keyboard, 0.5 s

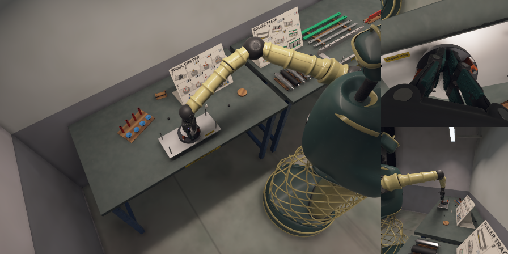R -137 1332 831, 0 100 1, -100 0 1, 9. Base. Camera 2289, -9 83 55, 99 11 0

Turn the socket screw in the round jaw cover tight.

> a11 w7 e53 j1 x9
